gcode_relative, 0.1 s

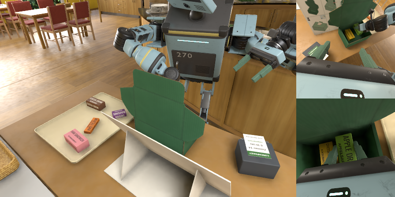R 612 -58 866, 59 -16 -79, -27 -96 -1, 47. L 497 263 1090, 48 -60 -64, -78 -62 0, 91. Base. Camera 1250 176 1419, -77 -33 -54, -37 93 -3

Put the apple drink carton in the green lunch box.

T1 G91 G1 X-0.4 Y0.7 Z-8.7 A0.0 B0.0 C0.0 S44.8
